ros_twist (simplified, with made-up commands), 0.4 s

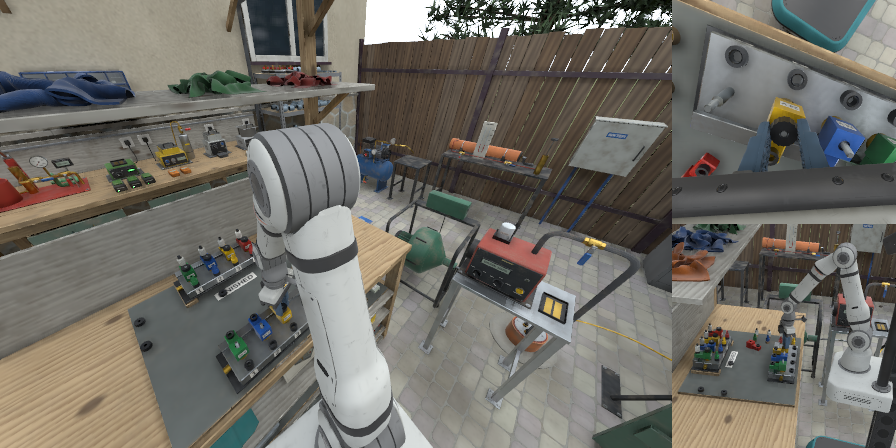R 426 -18 118, 0 0 -100, -58 82 0, 27. Base. Camera -6 97 728, 65 -49 -58, -60 -80 0

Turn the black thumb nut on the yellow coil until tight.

twist: {linear: {x: 0.001, y: 0.000, z: -0.001}, angular: {x: 0.00, y: 0.00, z: -0.89}}
gripper: {position: 0.042}
cmd_vel: {linear: {x: 0.000, y: 0.000}, angular: {z: 0.000}}
